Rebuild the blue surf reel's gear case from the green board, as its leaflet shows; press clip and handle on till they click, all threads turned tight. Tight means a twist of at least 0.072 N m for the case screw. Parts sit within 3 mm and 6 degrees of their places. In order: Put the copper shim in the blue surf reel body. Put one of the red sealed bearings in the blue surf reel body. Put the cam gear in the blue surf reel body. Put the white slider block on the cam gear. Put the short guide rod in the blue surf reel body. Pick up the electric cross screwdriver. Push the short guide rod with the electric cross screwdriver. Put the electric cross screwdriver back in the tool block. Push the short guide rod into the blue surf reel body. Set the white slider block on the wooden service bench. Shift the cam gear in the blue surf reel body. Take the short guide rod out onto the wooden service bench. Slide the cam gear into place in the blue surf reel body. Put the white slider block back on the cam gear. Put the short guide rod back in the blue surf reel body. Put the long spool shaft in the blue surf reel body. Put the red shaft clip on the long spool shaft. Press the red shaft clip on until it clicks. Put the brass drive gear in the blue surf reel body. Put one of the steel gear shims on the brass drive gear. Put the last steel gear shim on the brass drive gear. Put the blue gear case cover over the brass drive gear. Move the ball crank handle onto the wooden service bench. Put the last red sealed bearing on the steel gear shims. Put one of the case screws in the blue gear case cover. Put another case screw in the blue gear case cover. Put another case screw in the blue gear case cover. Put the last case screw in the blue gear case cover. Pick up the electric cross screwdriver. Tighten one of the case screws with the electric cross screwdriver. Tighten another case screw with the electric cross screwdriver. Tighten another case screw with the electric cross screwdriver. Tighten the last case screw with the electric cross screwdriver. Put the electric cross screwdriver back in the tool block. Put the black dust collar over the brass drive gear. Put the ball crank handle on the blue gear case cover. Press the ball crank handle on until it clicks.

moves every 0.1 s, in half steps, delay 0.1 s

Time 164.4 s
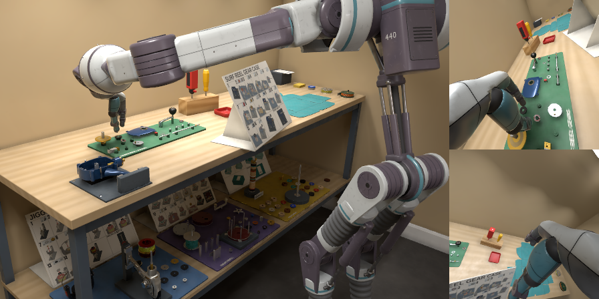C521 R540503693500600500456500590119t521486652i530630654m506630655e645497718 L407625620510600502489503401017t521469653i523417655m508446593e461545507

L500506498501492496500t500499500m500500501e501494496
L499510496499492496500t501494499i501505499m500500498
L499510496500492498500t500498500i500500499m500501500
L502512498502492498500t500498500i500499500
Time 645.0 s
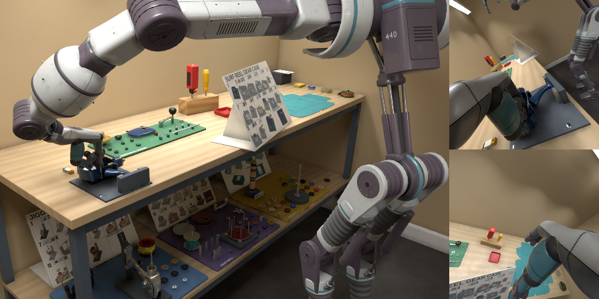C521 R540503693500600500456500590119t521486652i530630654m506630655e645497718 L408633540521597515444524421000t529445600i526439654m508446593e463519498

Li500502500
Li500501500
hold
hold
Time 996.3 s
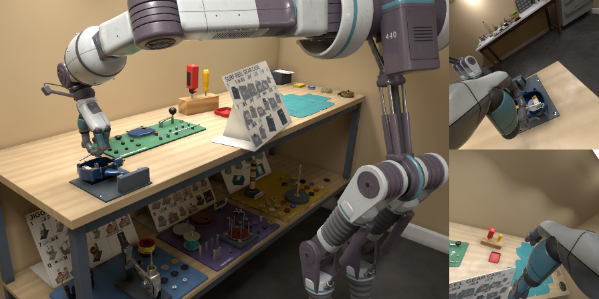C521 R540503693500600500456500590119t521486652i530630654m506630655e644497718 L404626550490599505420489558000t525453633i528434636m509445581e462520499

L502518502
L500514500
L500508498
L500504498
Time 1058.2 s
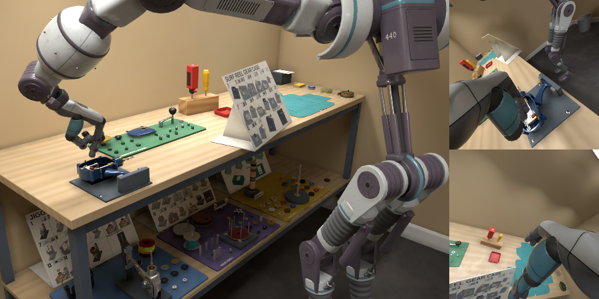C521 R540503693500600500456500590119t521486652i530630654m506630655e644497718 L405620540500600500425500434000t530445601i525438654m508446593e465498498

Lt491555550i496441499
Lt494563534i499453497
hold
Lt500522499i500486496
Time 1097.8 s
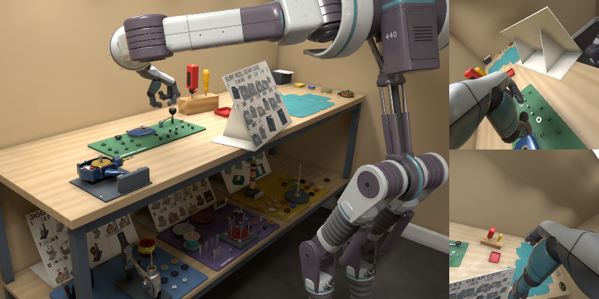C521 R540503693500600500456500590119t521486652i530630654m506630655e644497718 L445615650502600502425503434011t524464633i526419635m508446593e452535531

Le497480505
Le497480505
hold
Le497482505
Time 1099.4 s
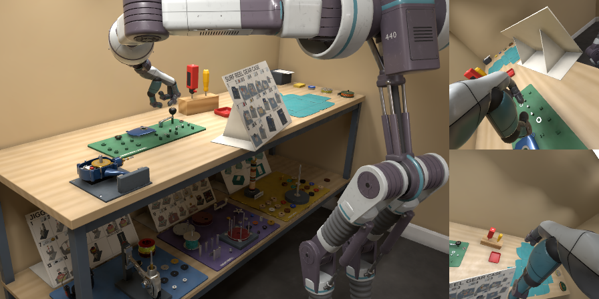C521 R540503693500600500456500590119t521486652i530630654m506630655e644497718 L445615650502600502425503434011t524464633i526419635m508446593e450522534

L502500500500524500500
L502500500500530500500
L502500500500534500500
L504500499500536500500
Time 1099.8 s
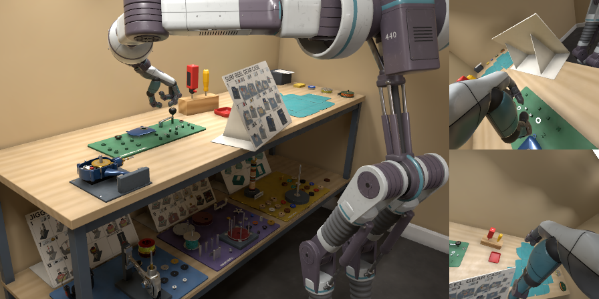C521 R540503693500600500456500590119t521486652i530630654m506630655e644497718 L445615649502600502413503452011t524464633i526419635m508446593e449523540

L504500499498534500500
L504502499498534500500
L504504499498536500500
L504508499498536500500
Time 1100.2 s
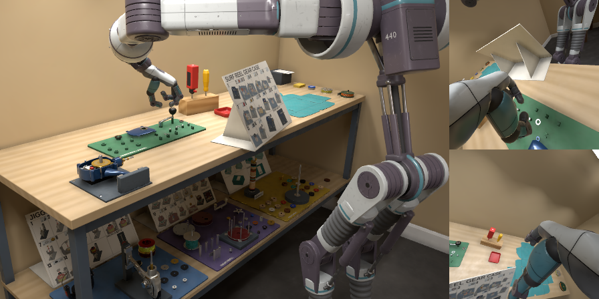C521 R540503693500600500456500590119t521486652i530630654m506630655e644497718 L446615649503600502404503473011t524464633i526419635m508446593e449523545

L504510501498534500500e499498539
L507512503498534500500e500498543
L505512503498536500500e500500545
L507516503500536500500
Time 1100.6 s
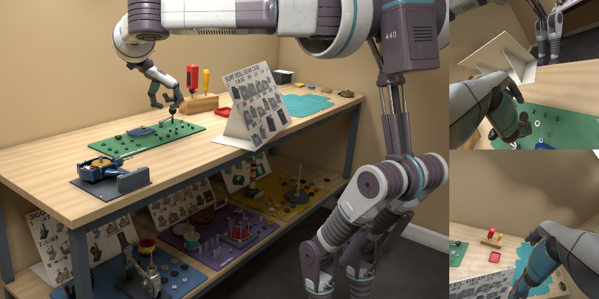C521 R540503693500600500456500590119t521486652i530630654m506630655e644497718 L447617649503600501400503499011t524464633i526419635m508446593e448523554

L507518503498534500500
L507520505498534500500
L505524505498536502500
L505528505500536502500
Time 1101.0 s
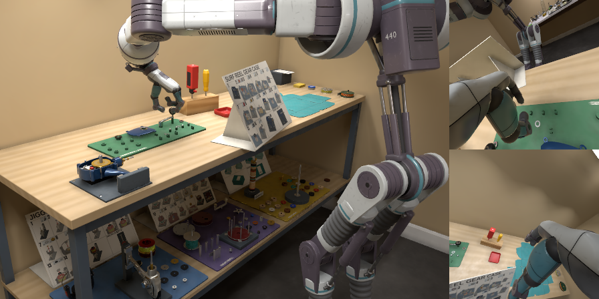C521 R540503693500600500456500590119t521486652i530630654m506630655e644497718 L448622650503600500404503529011t524464633i526419635m508446593e449525565

L507530507500536500500
L508532509498536500500
L506534511498534500500
L503536514498534502500
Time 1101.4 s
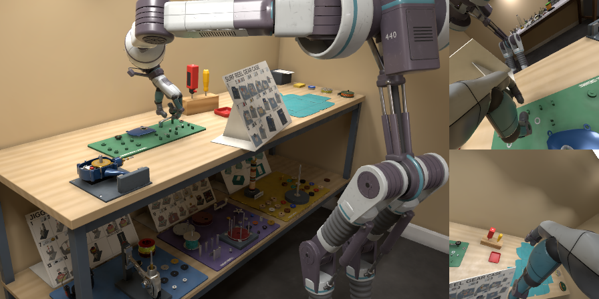C521 R540503693500600500456500590119t521486652i530630654m506630655e644497718 L450628651503600499414503551011t524464633i526419635m508446593e450528571

L501536514500534502500e509508547
L498524513500526502500
L495512507500514502500
L496506503500506500500
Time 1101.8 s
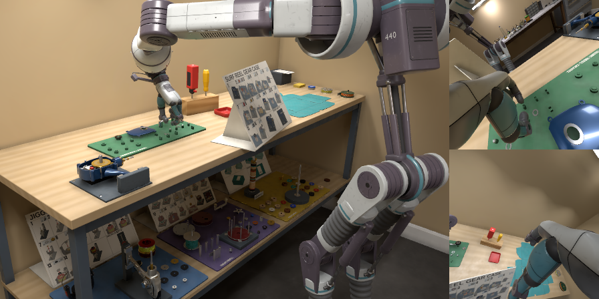C521 R540503693500600500456500590119t521486652i530630654m506630655e644497718 L449634654502600499427502568011t524464633i526419635m508446593e451530581

hold
hold
hold
hold
L492520491498502502500
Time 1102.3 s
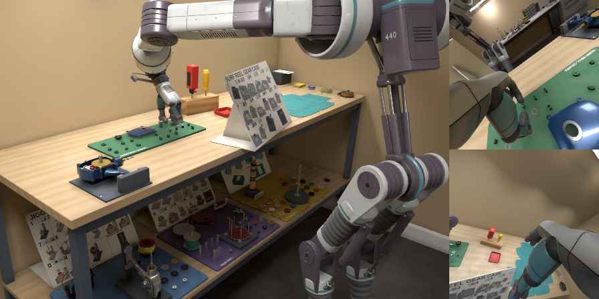C521 R540503693500600500456500590119t521486652i530630654m506630655e644497718 L449635654502600499428503569011t524464633i526419635m508446593e452530582

L486540482
L489540486
L495526495
L500516500
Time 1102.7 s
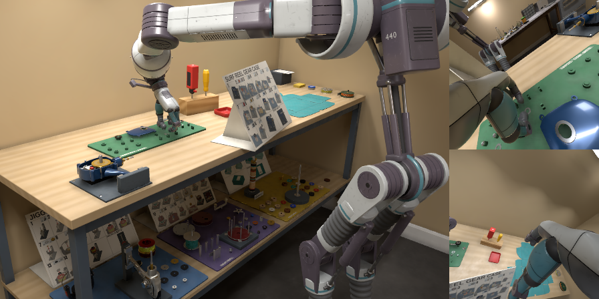C521 R540503693500600500456500590119t521486652i530630654m506630655e644497718 L447641652501600498428503570011t524464633i526419635m508446593e452533582

L500510500
hold
hold
hold
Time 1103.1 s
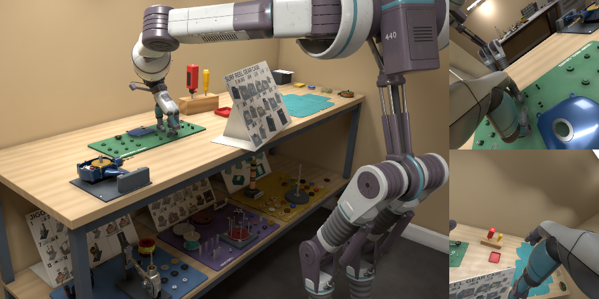C521 R540503693500600500456500590119t521486652i530630654m506630655e644497718 L447643652501600498428502570011t524464633i526419635m508446593e453534583

L500502500
hold
L502504500
L500506500
Lt500497500i500503500
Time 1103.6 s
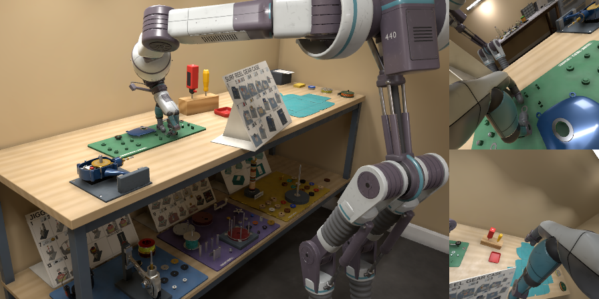C521 R540503693500600500456500590119t521486652i530630654m506630655e644497718 L447644652501600498428502570011t524464633i526419635m508446593e453534583

Lt500496500i500504500
L500504500i500505500
Li500504500
L500506500t500498500i501504500
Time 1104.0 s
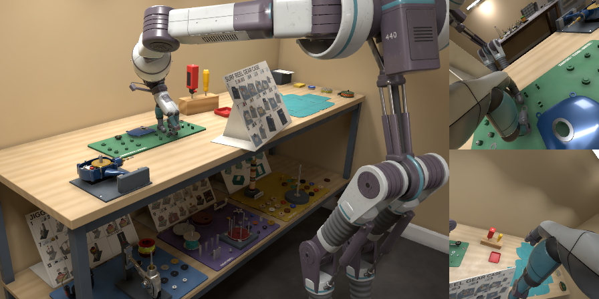C521 R540503693500600500456500590119t521486652i530630654m506630655e644497718 L447644652501600498428502570007t524461633i526422635m508446593e453535583

Lt500498500i501504500
Lt500497500i501504501
L500504498t500497500i500504501
Lt500496500i500504500
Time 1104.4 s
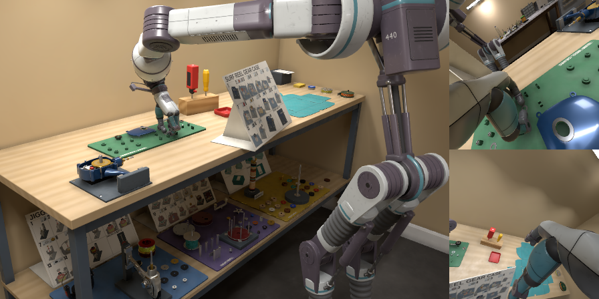C521 R540503693500600500456500590119t521486652i530630654m506630655e644497718 L447644652501600498428502570003t524460633i527426635m508446593e453535583

L498506500t500501500i499500500
L498506500t501495497i501504497m501500498
Lt502490495i502509495m501501496
Lt502487494i503513494
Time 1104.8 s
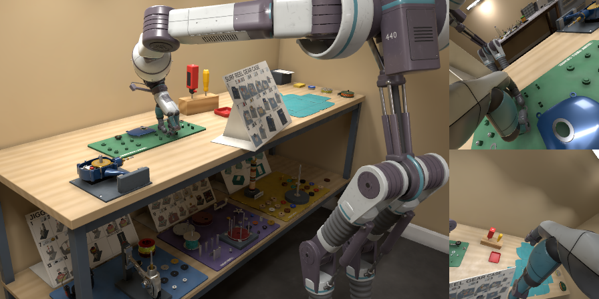C521 R540503693500600500456500590119t521486652i530630654m506630655e644497718 L447644652501600498428502570002t524459633i527427635m508446593e453535583

Li502513494m500500496
Lm500500496
Lt501486494m500500496
Lm500500496
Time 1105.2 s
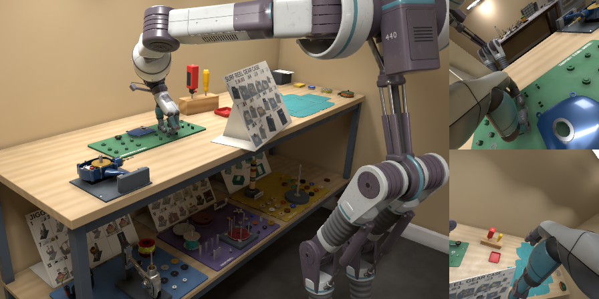C521 R540503693500600500456500590119t521486652i530630654m506630655e644497718 L447644652501600498428502570002t524459633i527427635m509446587e453535583

L500506500
Lm500500496
hold
Lm500500496
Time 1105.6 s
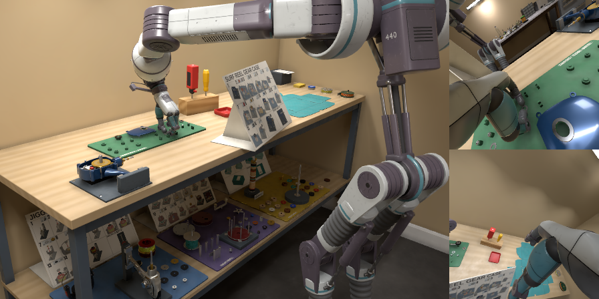C521 R540503693500600500456500590119t521486652i530630654m506630655e644497718 L447644652501600498428502570002t524459633i527427635m509446583e453535583

hold
hold
L500500500t501488494i502512494m500498499
L500494500500500498500t501489495i502511495
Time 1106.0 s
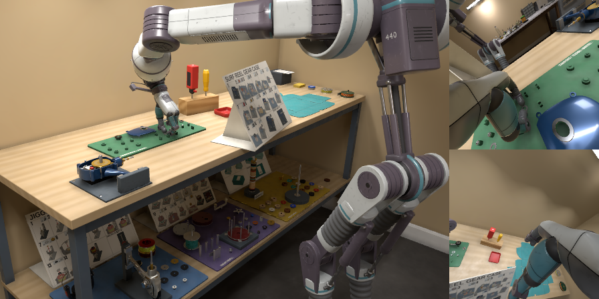C521 R540503693500600500456500590119t521486652i530630654m506630655e644497718 L447644652501600498428502570002t524459633i527427635m509446579e453535583

L500484500t501491496i502509496
L500474500t501495498i501505498m500499499
L500466500t501497498i501504498
L500464500t500497498m500501500
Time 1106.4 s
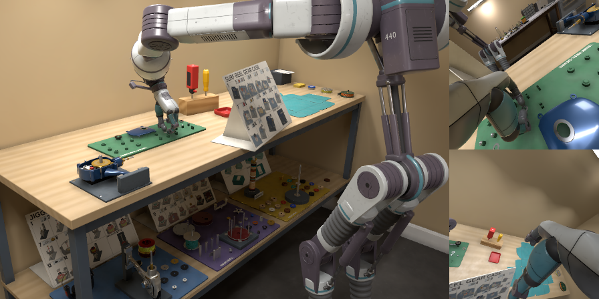C521 R540503693500600500456500590119t521486652i530630654m506630655e644497718 L447641652502600498428503570003t524459633i527427636m509444579e452533582

L500476500m500501501
hold
L498500500
hold
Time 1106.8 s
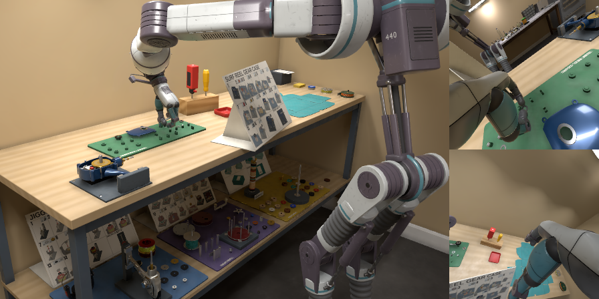C521 R540503693500600500456500590119t521486652i530630654m506630655e644497718 L447636652502600498428503570003t524459633i527427635m509445579e452531580

hold
hold
L499498494500496500500
L495496487500492500500
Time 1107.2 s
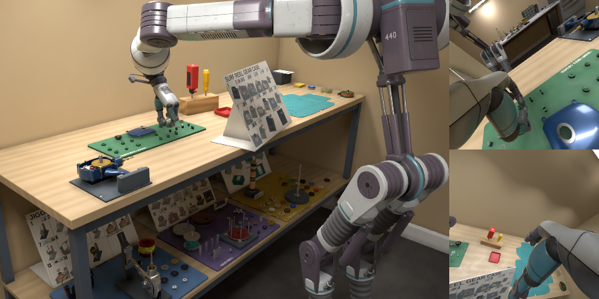C521 R540503693500600500456500590119t521486652i530630654m506630655e644497718 L447636652502600498428503570003t524459633i527427635m509445579e452531580

L491494473500488500500
L487492462502484500500
L482490448502482500500
L478488437500482498500
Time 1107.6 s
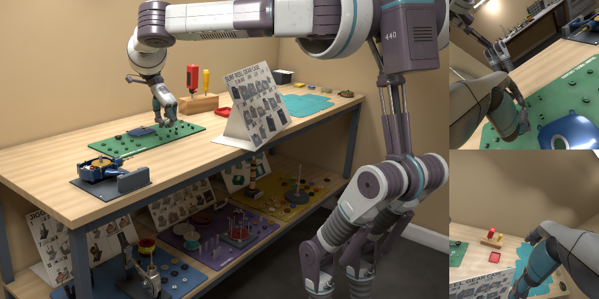C521 R540503693500600500456500590119t521486652i530630654m506630655e644497718 L445635647502600498423502563003t524459633i527427635m509445579e450530574

L472488426500482498500
L470488418500480500500e494484418
L469486414500478500500e498484413
L467486411500478500500e501486412
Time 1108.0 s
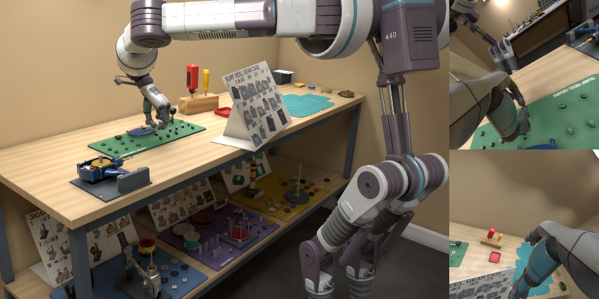C521 R540503693500600500456500590119t521486652i530630654m506630655e644497718 L440632631502600499414502552003t524459633i527427635m509445579e449528557

L465488403500478498500
L464486399500478498500
L464488399500478498500
L465488403500478500500
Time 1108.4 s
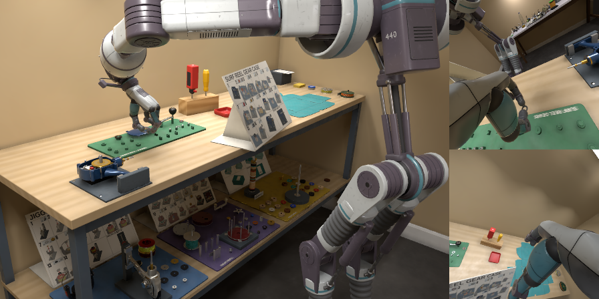C521 R540503693500600500456500590119t521486652i530630654m506630655e645497718 L432629611503600499407503536003t524459633i527427635m509445579e450525537

L465488405498478500500
L465488403498478500500
L465488401500478500500
L465488401500478500500
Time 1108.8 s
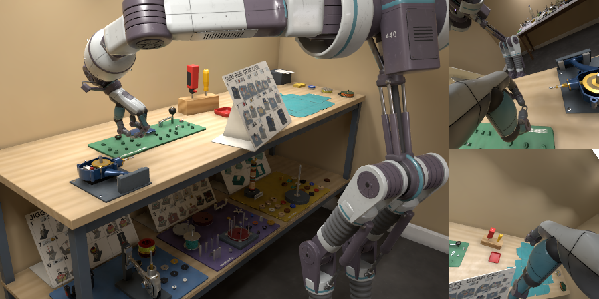C521 R540503693500600500456500590119t521486652i530630654m506630655e645497718 L425626590503600500402503520003t524459633i527427635m509445579e454524519

L465488405498478500500
L466490409498478500500
L470492416500480500500t500497499
L471492424500482500500
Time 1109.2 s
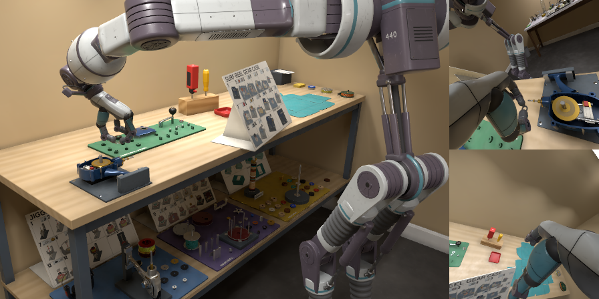C521 R540503693500600500456500590119t521486652i530630654m506630655e645497718 L417624569503600500400503504003t524459633i527427635m509445579e459522505

L475494434500482500500t501496499e518500466
L478496441500482500500t501497499e516504468
L483498452498484500500m500500501e513502473
L488496468498486500500e509498482
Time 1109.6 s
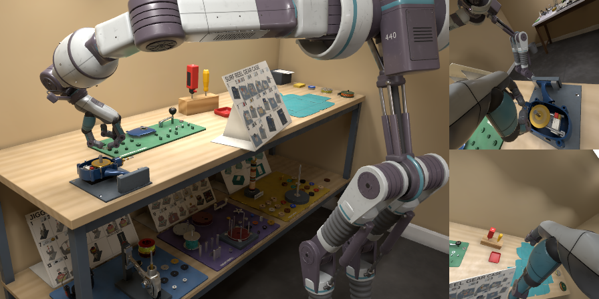C521 R540504693500600500456500590119t521486652i530630654m506630655e644498718 L412623554503600501401503490003t524459633i527427635m509445579e463522497

L495500483500490500500t500496499e504498491
L498502492500494500500e501498496
Le500500498
L498500502
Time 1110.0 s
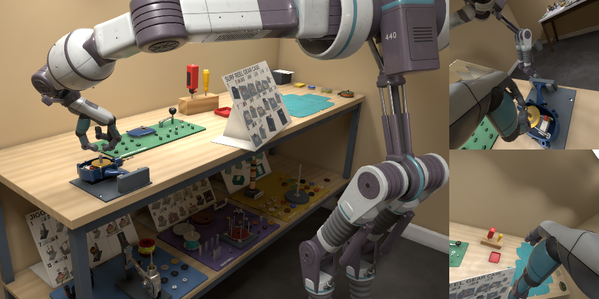C521 R540503693500600500456500590119t521486652i530630654m506630655e644497718 L410622549503600501402503482003t524459634i527427635m509445580e464521495

hold
hold
hold
L499508504
L495516507
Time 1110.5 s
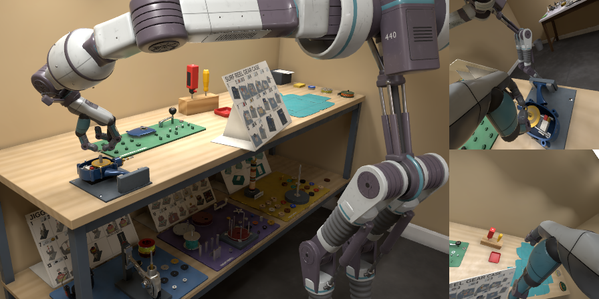C521 R540503693500600500456500590119t521486652i530630654m506630655e644497718 L410622549503600500402503482003t524459634i527427635m509445580e464521495

L495516507
L498512502500500502500
L500510500
L500510498
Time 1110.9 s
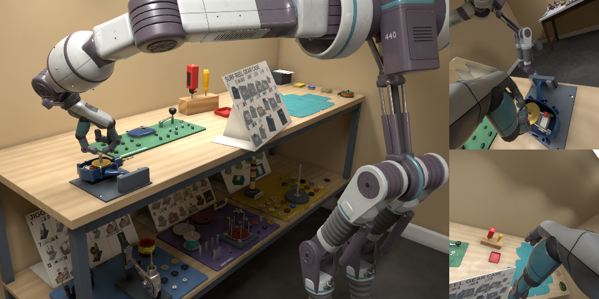C521 R540503693500600500456500590119t521486652i530630654m506630655e644497718 L409625551502600500402502482003t524459634i527427635m509445580e463522497

hold
L500502500
hold
hold
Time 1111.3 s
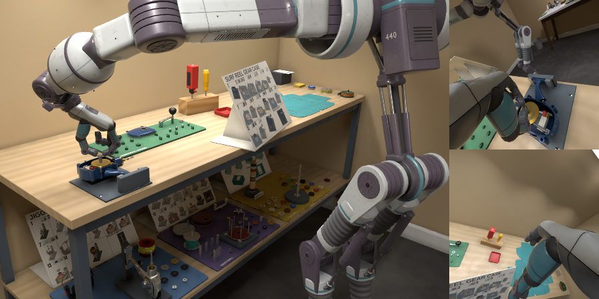C521 R540503693500600500456500590119t521486652i530630654m506630655e644497718 L409627550502600501402502482003t524459634i527427635m509445580e463522498

L500508500
L500516500
L500518500
L500514500
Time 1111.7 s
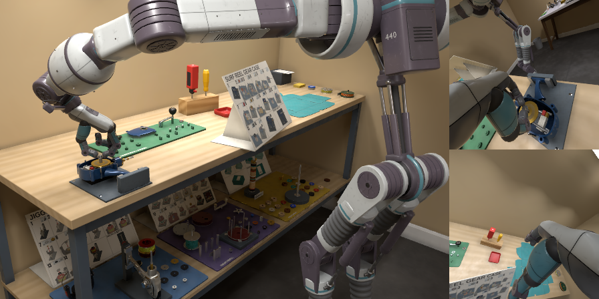C521 R540503693500600500456500590119t521486652i530630654m506630655e644497718 L409628550502600501402502482003t524459634i527427635m509445580e462522498

L500510500
L500506500t500497499i500503499
L500504500t500499500i500501500
Lt500501500i500499500
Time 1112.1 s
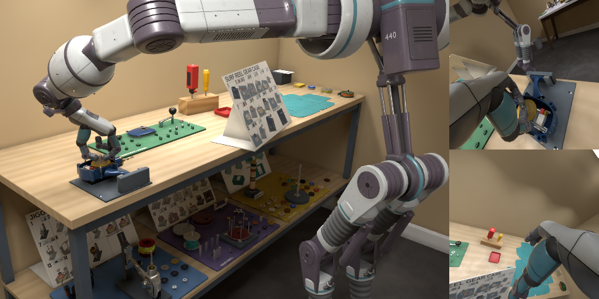C521 R540503693500600500456500590119t521486652i530630654m506630655e644497718 L409631550502600501402502482003t524459634i527427635m509445580e462522500

hold
Lt500502500i500498500
Lt500502500i500497500m500500501
Lt500503500i499495500m500501506
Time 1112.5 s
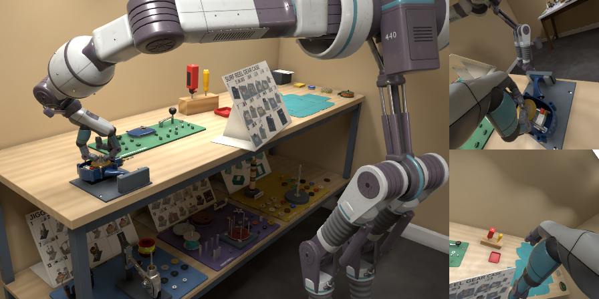C521 R540503693500600500456500590119t521486652i530630654m506630655e644497718 L409631550502600501402502482004t524460634i527426635m509445580e462522500

Lm500500507
Lm500500507
Lm500500507
L500498500m500501506
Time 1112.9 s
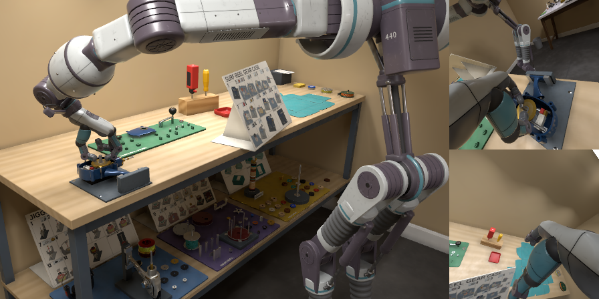C521 R540503693500600500456500590119t521486652i530630654m506630655e644497718 L409631550502600501402502482009t524463634i526422635m509445587e462522500

L500494500
L500488500
L500478500
L500464500
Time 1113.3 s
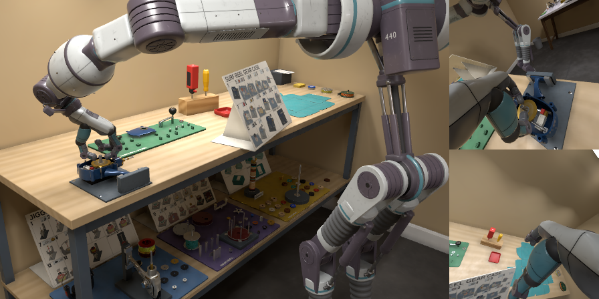C521 R540503693500600500456500590119t521486652i530630654m506630655e644497718 L409630550502600501402502482009t524463634i526421635m509446592e462522499

L500444500
L502432498e513500471
L502450498
L500478500t500499499
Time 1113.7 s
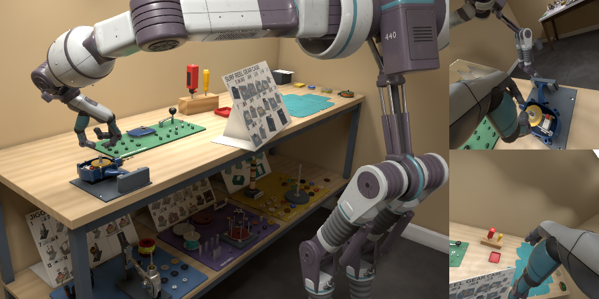C521 R540503693500600500456500590119t521486652i530630654m506630655e644497718 L409618550502600501402502482009t524463634i526421635m509446593e465521494

hold
hold
hold
hold
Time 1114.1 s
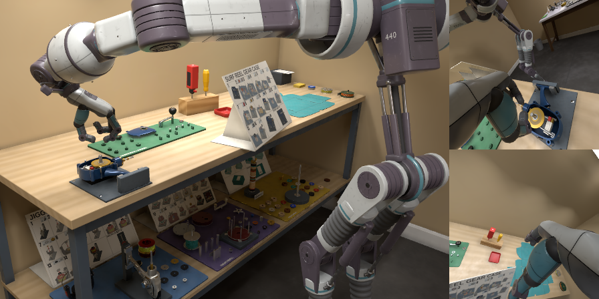C521 R540503693500600500456500590119t521486652i530630654m506630655e644497718 L409616550502600501402502482008t524462633i526421635m509446593e465521493

Li500499500
Lt516493503i499489504m499499507
Lt543473499i499457511m498487538
Lt557452486i502427502m496434562
